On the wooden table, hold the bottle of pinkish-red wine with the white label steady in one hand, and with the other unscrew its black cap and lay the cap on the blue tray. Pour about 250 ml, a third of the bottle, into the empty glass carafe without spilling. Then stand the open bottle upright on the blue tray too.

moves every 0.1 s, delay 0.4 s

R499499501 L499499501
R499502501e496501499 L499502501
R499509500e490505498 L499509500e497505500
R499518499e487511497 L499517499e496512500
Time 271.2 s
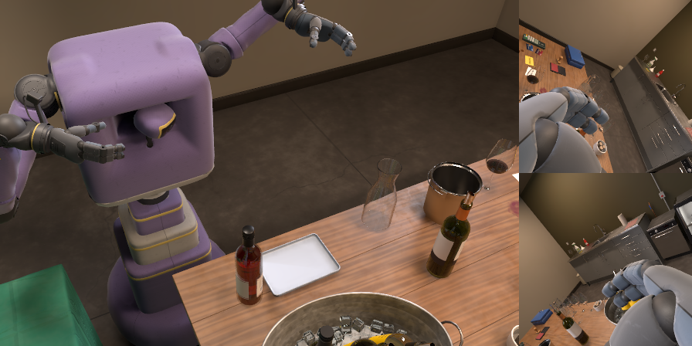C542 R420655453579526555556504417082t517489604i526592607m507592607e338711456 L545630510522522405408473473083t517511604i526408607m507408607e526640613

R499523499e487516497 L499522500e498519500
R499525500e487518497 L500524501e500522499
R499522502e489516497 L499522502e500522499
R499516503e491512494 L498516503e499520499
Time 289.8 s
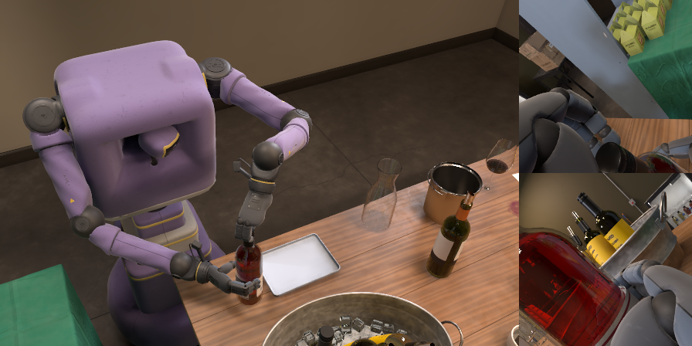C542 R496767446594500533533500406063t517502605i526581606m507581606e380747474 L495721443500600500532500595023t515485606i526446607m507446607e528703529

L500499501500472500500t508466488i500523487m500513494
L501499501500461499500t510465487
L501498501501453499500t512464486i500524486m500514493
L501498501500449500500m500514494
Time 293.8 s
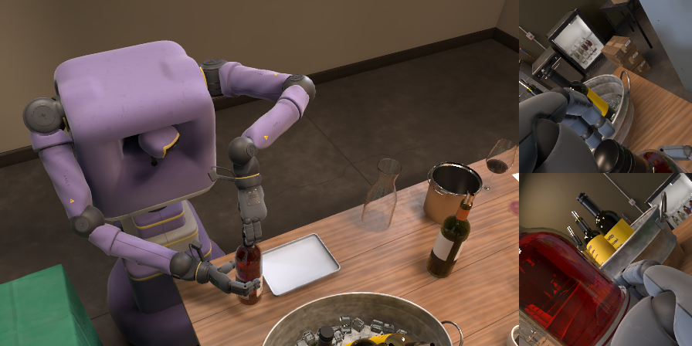C542 R496767446594500534534500406063t517502605i526581606m507581606e380747474 L495721444500600501484499599045t516490605i526430606m507430606e530677533

hold
hold
hold
Lt500495500i500505500m500505500
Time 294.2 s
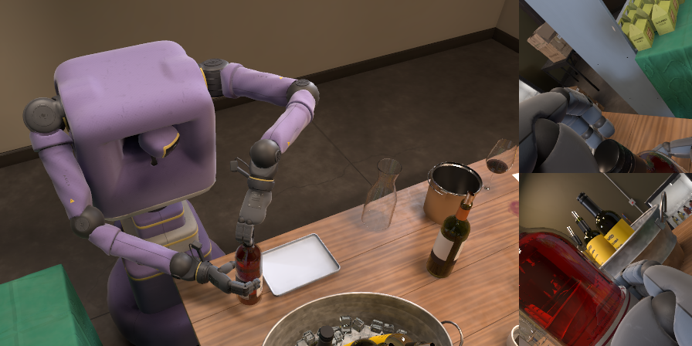C542 R496767446594500534534500406063t517502605i526581606m507581606e380747474 L495721444500600500531500595045t516490605i526430606m507430606e532681534

hold
Li500505500m500505500
Lt500496500i500505500m500505500
Lt500496500i500505500m500505500
Li500505500m500505500
Lt500497500i500505500m500505500
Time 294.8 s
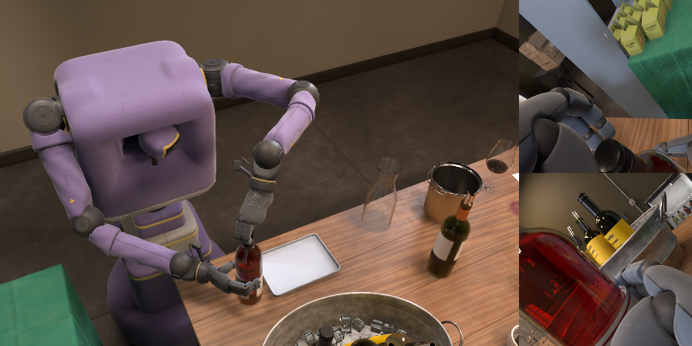C542 R496767446594500534534500406063t517502605i526581606m507581606e380747474 L495721444500600500531500595036t516486605i526434606m507434606e532681534

Lt500501500i500500501m500505500
Li500499500m500505500
Lm500506500
hold
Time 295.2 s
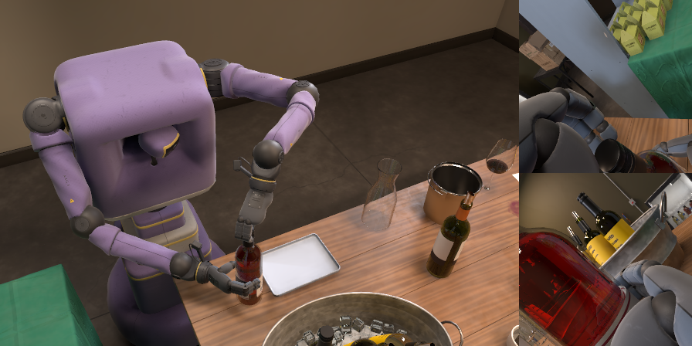C542 R496767446594500534534500406063t517502605i526581606m507581606e380747474 L495721444500600500531500595028t516484605i526441607m507441607e532681534

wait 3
Lm500504499
Lt501487498i500509497m500506498
Lt503474493i500518492m500511496
Lt504464486i500525487m500515494
L499499501500494500500t503471490i500521491m500512496e499494500
L499499501500480500500t503476493i500517493m500510497
L499499501500469499500e496492496
L499499501500463499500t504475492i500518492
L499499501500460500500
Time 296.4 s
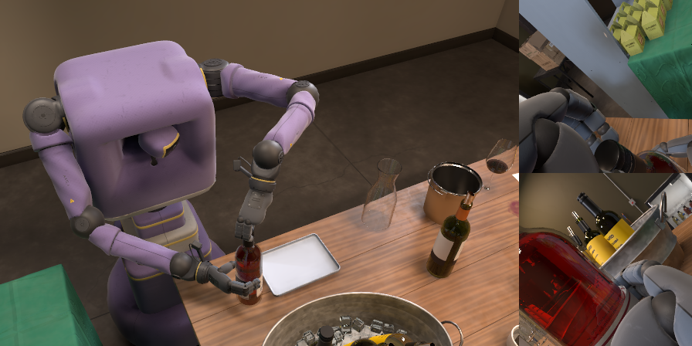C542 R496767446594500534534500406063t517502605i526581606m507581606e380747474 L495721444500600500524500597023t515481605i526442606m507442606e532680534

L499499501500457500500t504476493i500517493
L499499501500454500500
L499499501500452500500t505472490i500519491m500511496e474489473
L499499501500452499500t505473491
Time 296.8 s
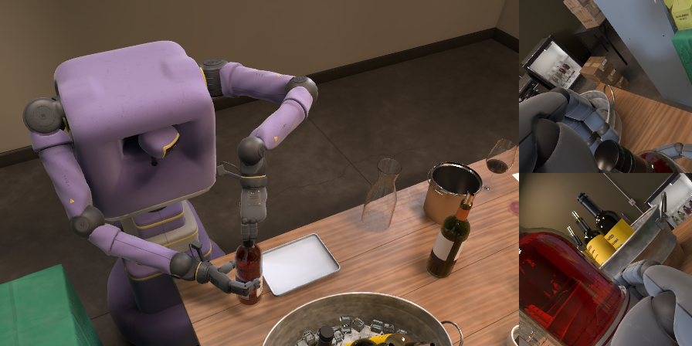C542 R496767446594500534534500406063t517502605i526581606m507581606e380747474 L495721444500600500477500597023t515481605i526442606m507442606e529676532

L498498500500452499500
L499498500500452500500t505474492i500518493m500510497
L499499501500452500500t505470489i500520491m500511496e464500473
L498499501500452500500t506467487i500522489m500512495e460496475
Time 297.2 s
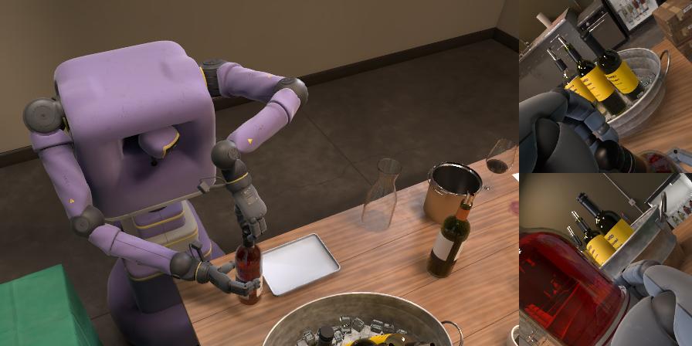C542 R496767446594500534534500406063t517502605i526581606m507581606e380747474 L495721444500600500415500552023t515481605i526443606m507443606e519672521

L498498500500461499500t506466486i500523488m500513495e463495480
L499498500500480500500
L499498501500494500500t507466486
hold
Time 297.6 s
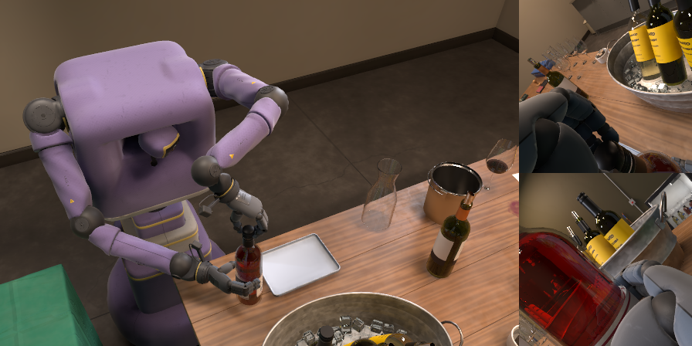C542 R496767446594500534534500406063t517502605i526581606m507581606e380747474 L495721444500600500400500492023t515481605i526443606m507443606e504671510

hold
Lt504480495i500514495m500507498
Lt500498500i500501500m500501500
Lt500502500i500498500m500498500
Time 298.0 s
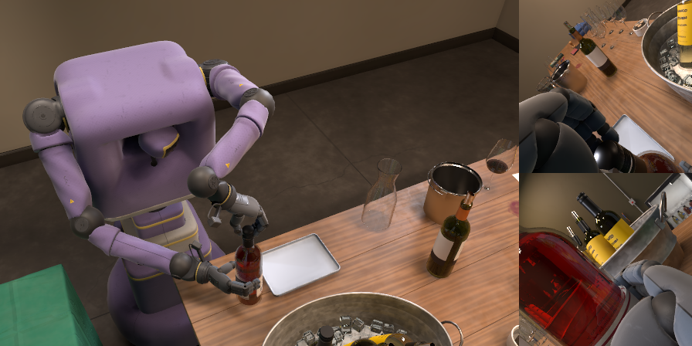C542 R496767446594500534534500406063t517502605i526581606m507581606e380747474 L495721444500600500403500474023t515481605i526443606m507443606e499671508

Lt500503500i500496500m500496500
Lt501507499i500491499m500491499
Lt502509500i500489500m500488500
Lt501506500i500492500m500491500
Lt501502500m500496500
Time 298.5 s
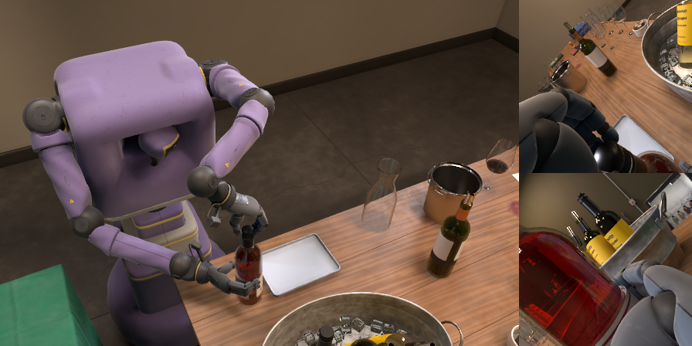C542 R496767446594500534534500406063t517502605i526581606m507581606e380747474 L495720444500600500403500474029t515484605i526439607m507439607e500671508

hold
hold
L499499501500509500500
L500499501500528500500
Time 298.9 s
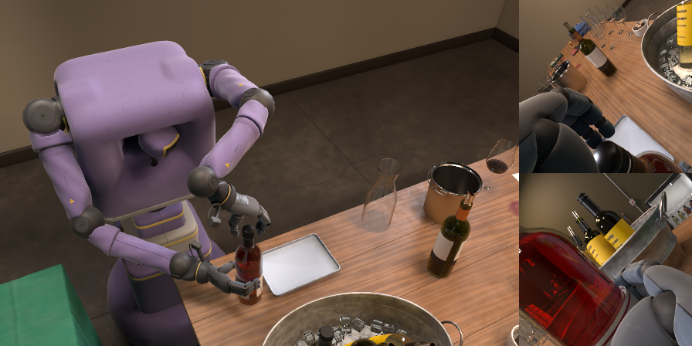C542 R496767446594500534534500406063t517502605i526581606m507581606e380747474 L495720444500600500403500474045t516491605i526430606m507430606e499671508

L500499502500542500500e529489521
L500498502499547501500
L499498501500548501500
L499499501500548500500e531501526
L499499501500547500500
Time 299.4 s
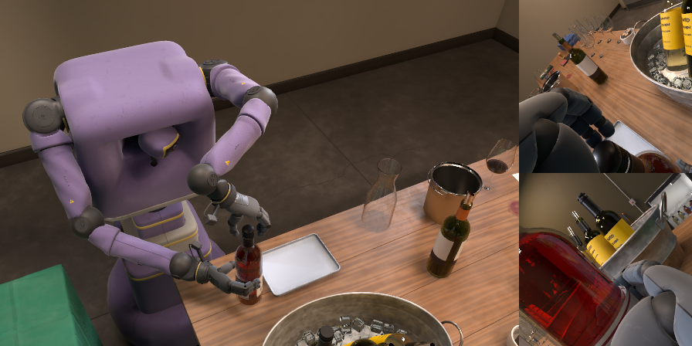C542 R496767446594500534534500406063t517502605i526581606m507581606e380747474 L495721443500600500400500501045t517490605i526430606m507430606e507668513

L499499501500547501500
L499499501500546501500e524512523
L499499501500544501500e517507519
L499498501499541500500
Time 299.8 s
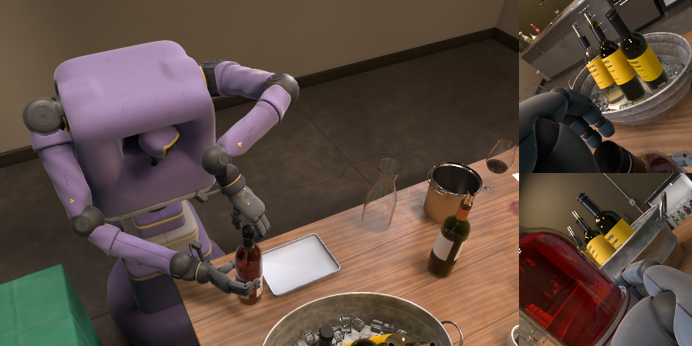C542 R496767446594500534534500406063t517502605i526581606m507581606e380747474 L495721444500600500432500573045t517490605i526430606m507430606e521667525

L499498501499537500500
L499499501500535500500
L499498500500531500500e502512498
L499498500500518500500
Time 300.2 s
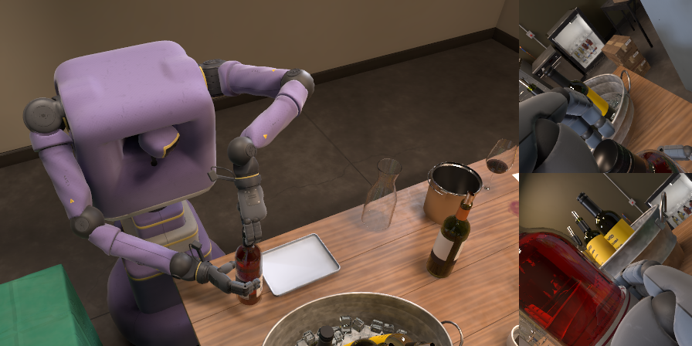C542 R496767446594500534534500406063t517502605i526581606m507581606e380747474 L495721444500600500484500599045t517490605i526430606m507430606e529671533

hold
hold
Lt500497500i500502500m500502500
L498499501t500494500i500505500m500505500
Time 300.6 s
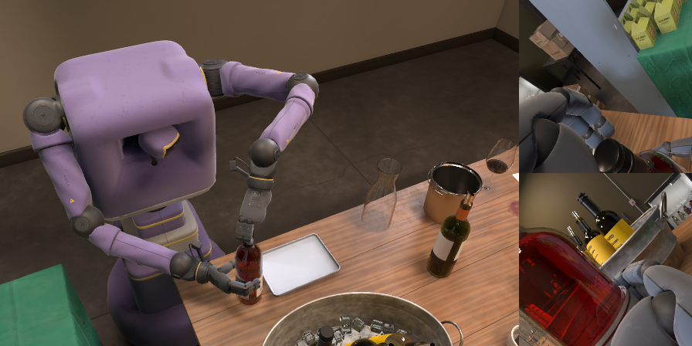C542 R496767446594500534534500406063t517502605i526581606m507581606e380747474 L495721444500600500530500595045t517490605i526430606m507430606e531676534

hold
Lt500495500i500505500m500505500
Li500505500m500505500
Lt500497500i500505500m500505500
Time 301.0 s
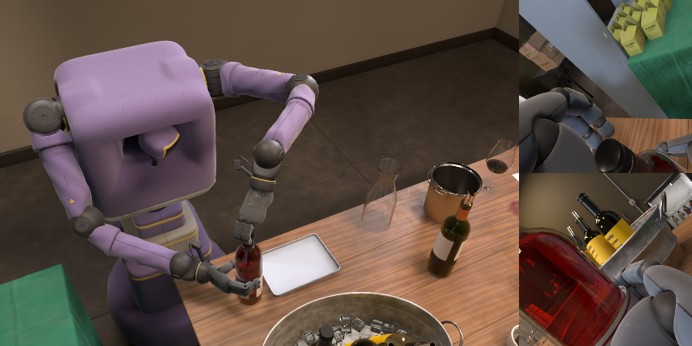C542 R496767446594500534534500406063t517502605i526581606m507581606e380747474 L495720444500600500532500595041t517488605i526432607m507432607e531676534

Lt500497500i500505500m500505500
Lt500497500i500505500m500505500
Lt500502500i500499500m500505500
Li500499500m500506500
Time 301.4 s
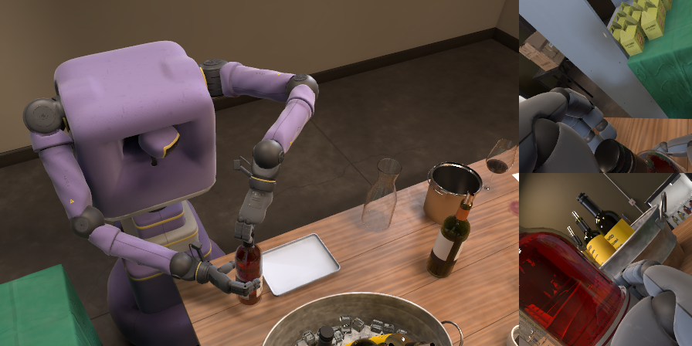C542 R496767446594500534534500406063t517502605i526581606m507581606e380747474 L495721444500600500532500595029t517483605i526439607m507439607e531676534

hold
hold
Lm500506499
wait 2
Lt500498500i500502499m500502499
Lt501483497i500512496m500507498
Lt503470492i500520492m500512496
Lt504465487i500524488m500514495
L499499501500490500500t503473491i500519491m500511496
L500499501500476500500t503477493i500518492m500510496
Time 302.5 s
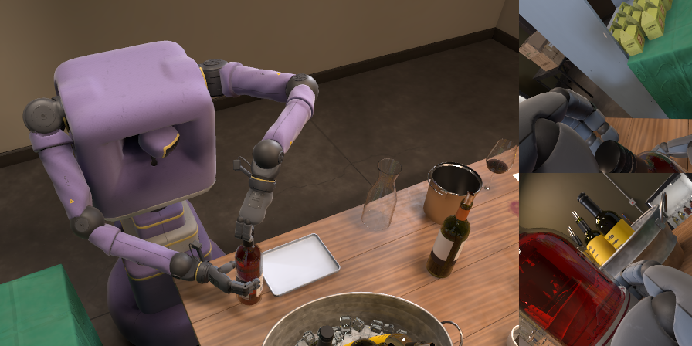C542 R496767446594500534534499406063t517502605i526581606m507581606e380747474 L495721444500600500532500595026t517483605i526442607m507442607e531676534

L500499501500468499500t504477493
L499499501500464499500
L499499501500461500500
L499499501500458500500
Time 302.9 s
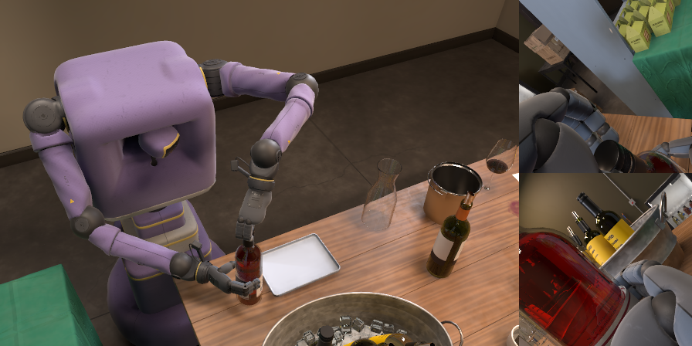C542 R496767446594500534534500406063t517502605i526581606m507581606e380747474 L495721444500600500516500599023t515481605i526442606m507442606e531674534

L499498501500454500500
L499498501500452500500t505474492
L499498501500452499500t505476493i500517493m500509497
L499498501500452499500e466499469
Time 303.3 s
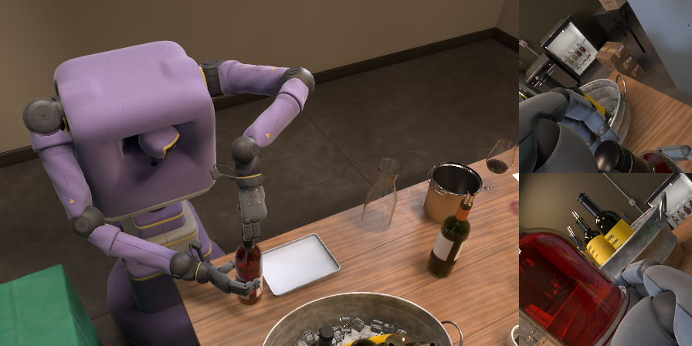C542 R496767446594500534534500406063t517502605i526581606m507581606e380747474 L495720444500600500452500588024t515482605i526443606m507443606e526668530

L499498501500452499500t505474492i500518492m500510497
L498498500500452499500t506471490i500520491m500511496
L498498500500452500500t506467488i500522489m500513495e463511473
L498498501500463500500t506466487i500523488
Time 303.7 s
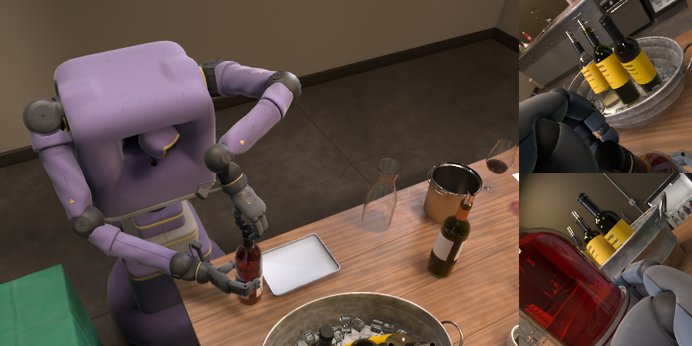C542 R496767446594500534534500406063t517502605i526581606m507581606e380747474 L495720444500600500410500543024t515482605i526443606m507443606e514666519

L499498501500482500500
L500498501499495500500t506469488i500522489m500512495
Lt506475493i500517493m500509497
L499498501t506473491i500519491m500511496
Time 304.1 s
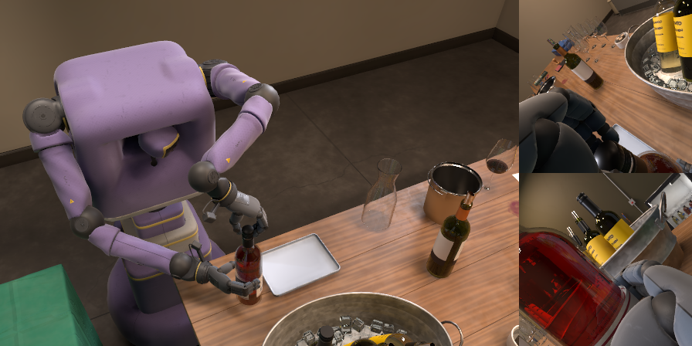C542 R496767446594500534534500406063t517502605i526581606m507581606e380747474 L495720444500600501402500479023t515481605i526443606m507443606e500669509

Lt506469489i500521490m500512496
Lt503484496i500511496m500506498
Lt499500500i500499500m500499500
Lt500502500i500498500m500498500
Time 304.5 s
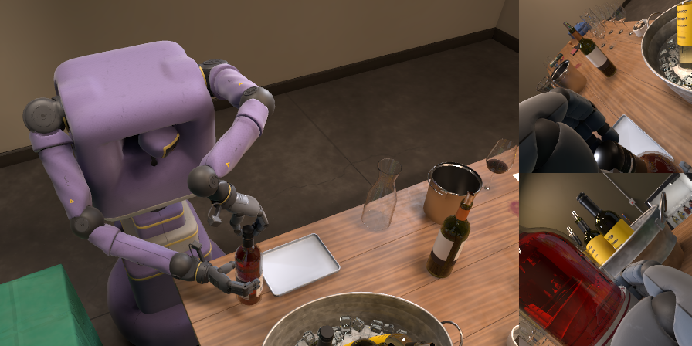C542 R496767446594500534534500406063t517502605i526581606m507581606e380747474 L495720444500600500403500474023t516482605i526443606m507443606e500670508

Lt500504500i500496500m500496500
Lt501508500i500490500m500490500
Lt501509500i500489500m500488500
Lt501505500i500493500m500491500
Lt501501500m500497500
hold
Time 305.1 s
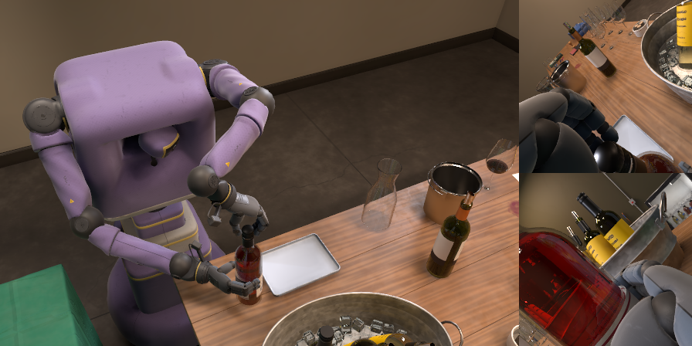C542 R496767446594500534534500406063t517502605i526581606m507581606e380747474 L495720444500600500403500474030t515485605i526439607m507439607e500670508

Lt500499500
L499499501500511500500t500499500
L500499501500530500500
L500498502500543500500e529491520
L500499502500547500500
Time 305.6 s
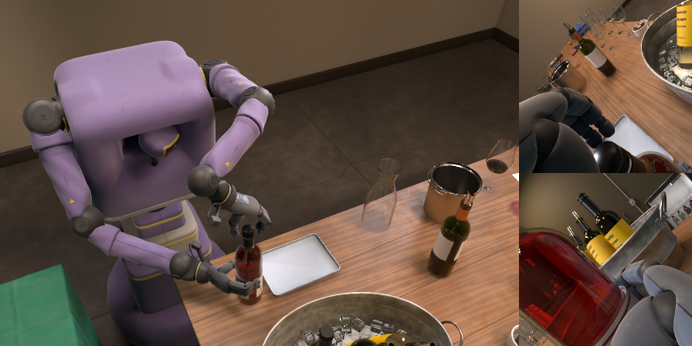C542 R496767446594500534534500406063t517502605i526581606m507581606e380747474 L495720444500600500403500474045t517491605i526430607m507430607e499670508

L499499501500547500500e531495526
L499499501500547501500
L499498501500548501500
L500499501500548501500e528509526
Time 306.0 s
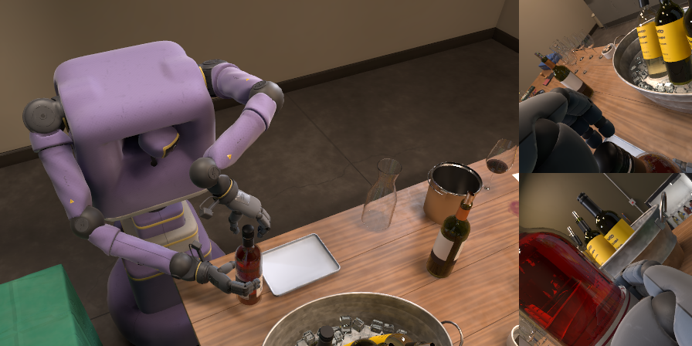C542 R496767446594500534534500406063t517502605i526581606m507581606e380747474 L495720444500600500402500521045t517490605i526430607m507430607e511667516

L499499501500546500500
L499499501500543500500e517510518
L499499501500540501500
L499498500499537501500e509512508
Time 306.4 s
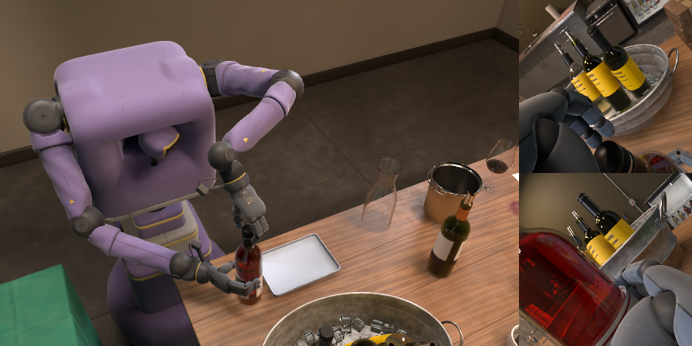C542 R496767446594500534534500406063t517502605i526581606m507581606e380747474 L495720444500600500440500580044t517490605i526430607m507430607e524668528

L499498500499535500500
L499498501499529500500
L498499501500517500500
hold
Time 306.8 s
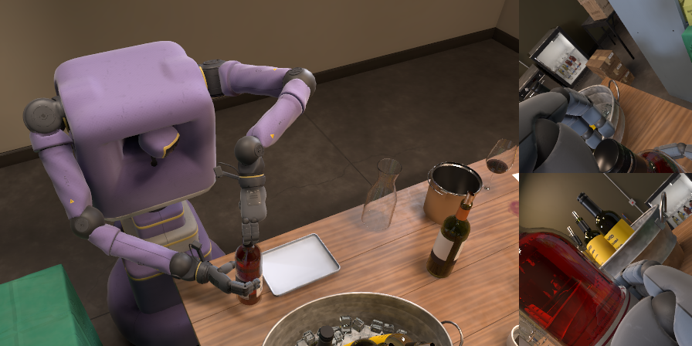C542 R496767446594500534534500406063t517502605i526581606m507581606e380747474 L495720444500600501499499600044t517490605i526430607m507430607e530672534

hold
hold
Lt500495500i500505500m500505500
hold
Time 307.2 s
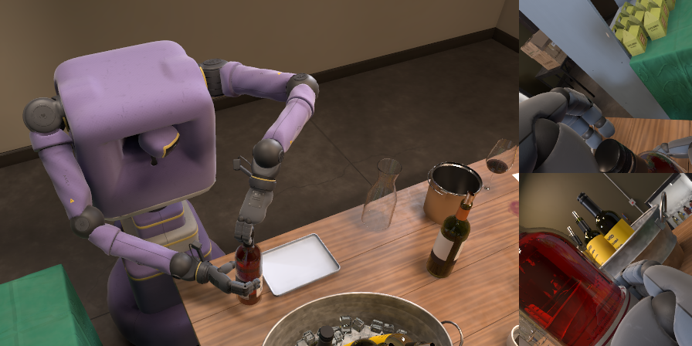C542 R496767446594500534534500406063t517502605i526581606m507581606e380747474 L495720444500600500532500595044t517490605i526430607m507430607e531676534

Lt500495500i500505500m500505500
Lt500496500i500505500m500505500
Lt500496500i500505500m500505500
Lt500496500i500505500m500505500
Lt500496500i500505500m500505500
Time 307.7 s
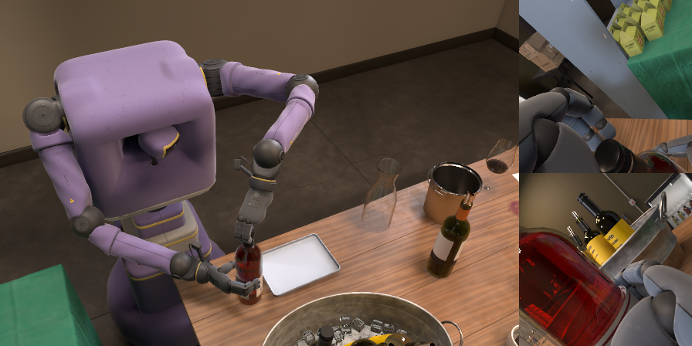C542 R496767446594500534534500406063t517502605i526581606m507581606e380747474 L495720444500600500532500595036t517486605i526434607m507434607e531676534

Lt500501500i500501500m500506500
Lm500506500
L499499501m500506500
Lm500507499
hold
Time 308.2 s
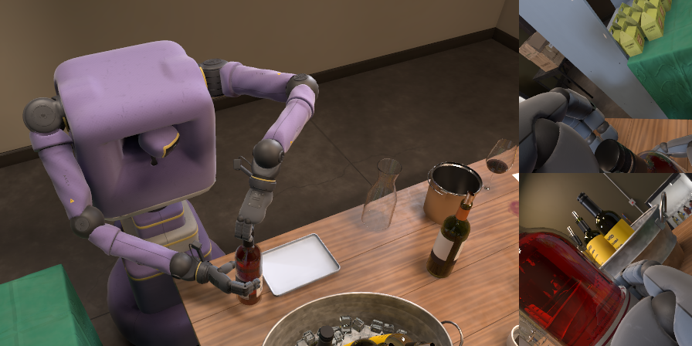C542 R496767446594500534534500406063t517502605i526581606m507581606e380747474 L495720444500600500532500595028t517485606i526441607m507441607e531676534

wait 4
Lt500495500i500504499m500503499
Lt501481496i500513495m500508497
Lt503468490i500522490m500513495
Lt504464486i500525487m500515494
L499498501500495500500t504470489i500522489m500513495
L499498501500481499500t505475492i500518492m500510496
L499498501500470499500
L499499501500465500500
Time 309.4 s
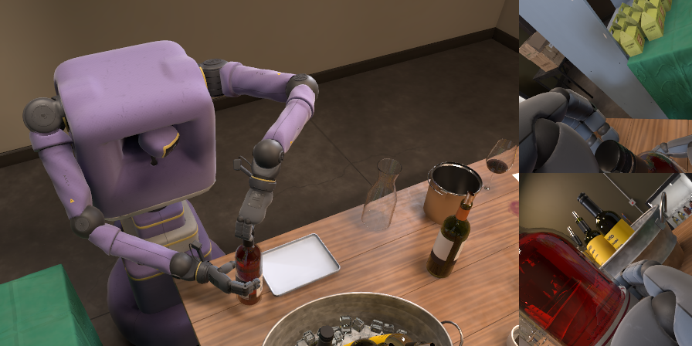C542 R496767446594500534534500406063t517502605i526581606m507581606e380747474 L495720444500600500532500595024t515482605i526443607m507443607e531676534

L499499501500462500500
L499498501500459500500
L499498501500456500500
L499498501500454499500e473490473
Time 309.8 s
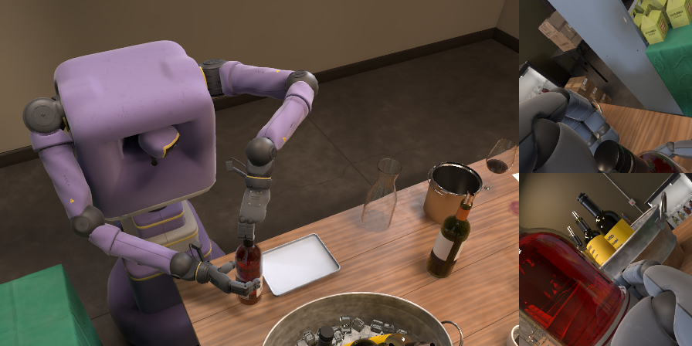C542 R496767446594500534534500406063t517502605i526581606m507581606e380747474 L495720444500600500502500600023t514482605i526443607m507443607e529671534

L499498501500452499500
L499498501500452500500t507475492e467496470
L499498501500452500500t507473491i500519491m500511496
L498498500500452499500t508470489i500521490m500512495
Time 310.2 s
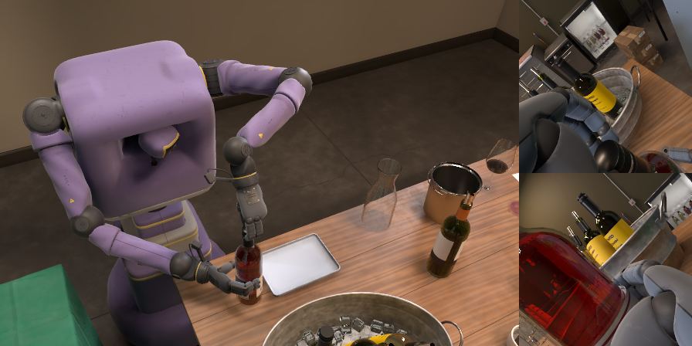C542 R496767446594500534534500406063t517502605i526581606m507581606e380747474 L495720444500600500443500582023t514482605i526443606m507443606e521666526

L498498500500452500500t508466487i500523489m500513495
L498498501500456500500t508465486i500524488m500514495e466511477
L499496501500474500500
L499495501
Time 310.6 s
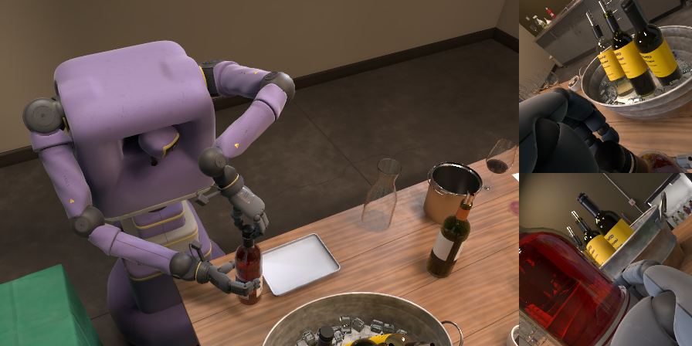C542 R496767446594500534534500406063t517502605i526581606m507581606e380747474 L495720444500600500403500524023t515482605i526443606m507443606e508666514

L500497501500499500500t508468488i500522489m500512495
Lt507475492i500517492m500510496
hold
Lm500510497
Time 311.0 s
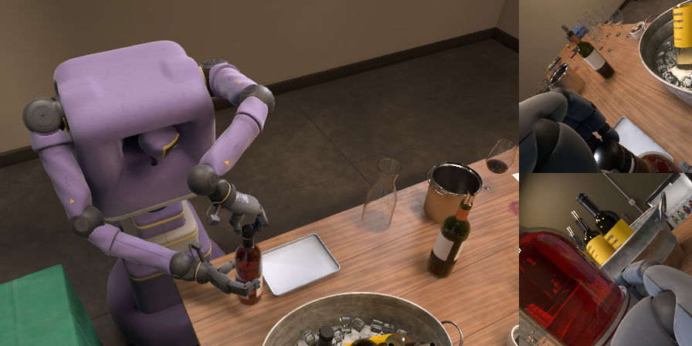C542 R496767446594500534534500406063t517502605i526581606m507581606e380747474 L495719444500600500403500475023t515482605i526443606m507443606e499668508

L499498501
L499493501
L500487502
L502482505500502500500t507472491i500519492
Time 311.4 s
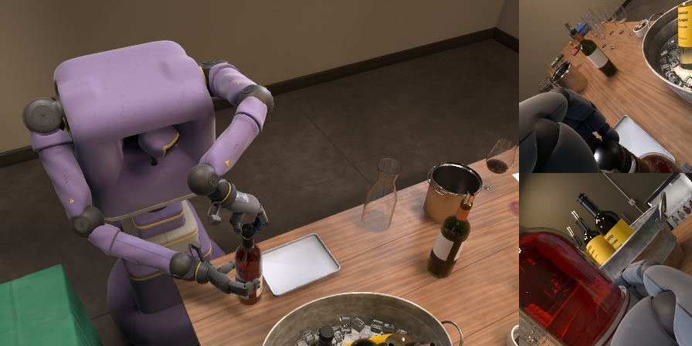C542 R496767446594500534534500406063t517502605i526581606m507581606e380747474 L495719444500600500403500474024t516482605i526443606m507443606e499668508

L506480510500505500500t507474492i500517493
L513482517500509500500
L520487523500512500500i500518492e528482526
L525495528500515500500t505473491i500519491m500511496e532481533
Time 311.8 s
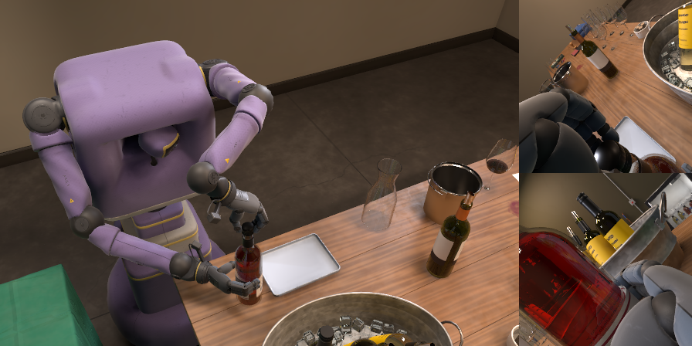C542 R496767446594500534534500406063t517502605i526581606m507581606e380747474 L495716444500600500403500475024t516482605i526443606m507443606e499666509

L525503530500518500500t506469489i500521490m500512495e535488536
L522512528500519500500t506466487i500523489m500513495
L517520522500519500500t506465486i500524488m500514495
L511530515500519501500
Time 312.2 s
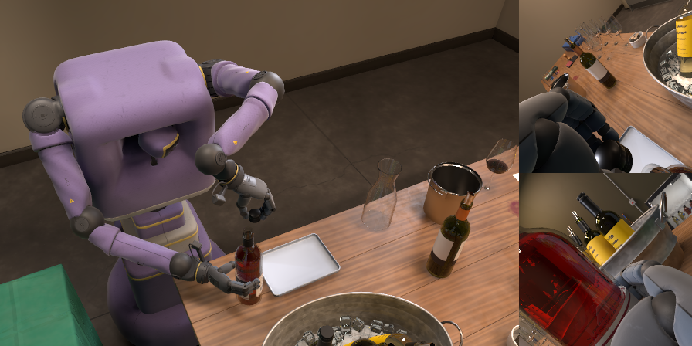C542 R496767446594500534534500406063t517502605i526581606m507581606e380747474 L502710451500600500401500489024t517482605i526443607m507443607e511659520

L506537509500519501500
L504542506500518500500t507468488i500522489m500512495
L503544505500518499500t507474492i500517492m500510496
L502544504500519500500
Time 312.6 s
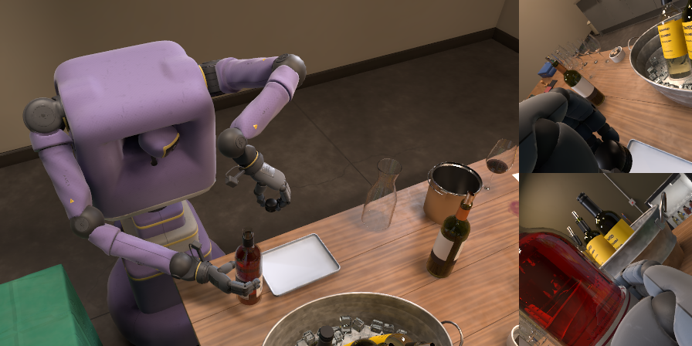C542 R496767446594500534534500406063t517502605i526581606m507581606e380747474 L511717462500600500402500518023t516482605i526443607m507443607e525661533

L502544504500519500500t507474492m500510497
L502545504500519500500
L502544504500519500500
L501544504500519500500t506471490i500520491m500511496e506523504
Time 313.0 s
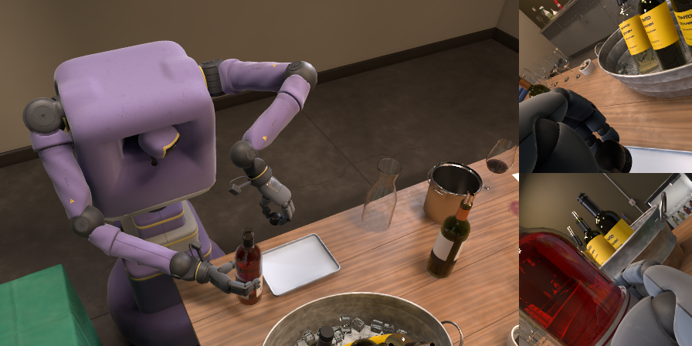C542 R496767446594500534534500406063t517502605i526581606m507581606e380747474 L513738464500600500412500548024t517482605i526443607m507443606e532671538

L501544504499519500500t506467488i500522490m500512496e507525507
L502544504499518500500t506464486i500524488m500514495e506529507
L503543504500517500500e505534508
L501538503500515500500t507468488i500522490m500512496
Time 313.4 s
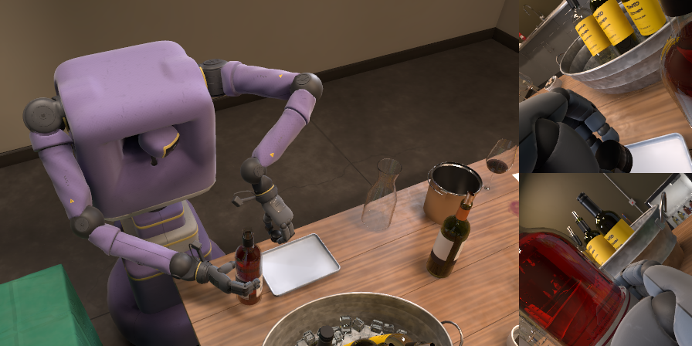C542 R496767446594500534534500406063t517502605i526581606m507581606e380747474 L515755465500600500427500568024t517482605i526443607m507443607e536681540

L501534503499512500500t507466487i500523489m500513495
L500527502499508500500t507468488i500522490m500512496
L500522501500504500500t506474492i500517493m500509497
L499516500500502500500
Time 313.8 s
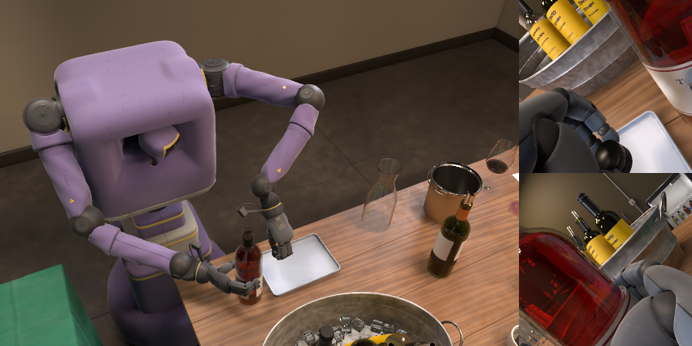C542 R496767446594500534534500406063t517502605i526581606m507581606e380747474 L516777467500600500450500587023t516482605i526443607m507443607e538694544

L499512500i500517492
L499508501t506474492
L499504501
hold
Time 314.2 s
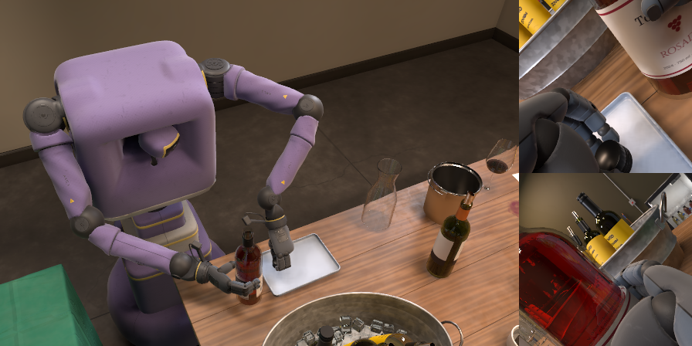C542 R496767446594500534534500406063t517502605i526581606m507581606e380747474 L516787467500600500457500590024t516482605i526443607m507443607e537701543

hold
Rt500528497i500479498m500488500 Lt504480495i500513495m500507498
Rt500508500i500494500m500497500 Lt501494499i500504499m500502499
Rt500499500i500501500m500501500 Lt500501500i500499500m500499500
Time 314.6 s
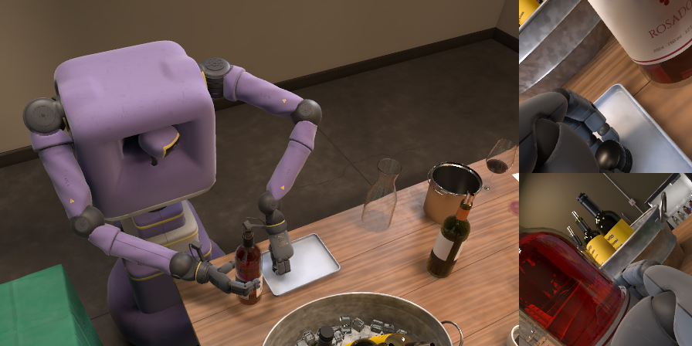C542 R496767446594500534534500406063t517502605i526581606m507581606e380747474 L516790467500600500457500590024t517482605i526443607m507443607e537703543

Rt500497500i500503500m500503500 Lt500503500i500496500m500496500
Rt500494500i500504500m500504500 Lt500504500i500494500m500494500
Rt500486498i500510500m500510500 Lt501513499i500483499m500486499
Rm500508500 Lt501510500i500486500m500488500
Rt500493498i500505500m500505500 Lt500505500i500489499
Rt500499500 Li500497500
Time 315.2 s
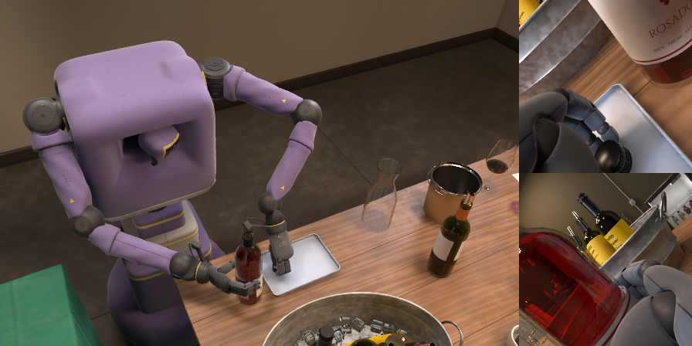C542 R496767446594500534534500406071t517498605i526585606m507585606e380747474 L516790467500600500457500590031t516486605i526439607m507439607e537703543

Rt500501500 Lt500498500
Li500501500
hold
hold
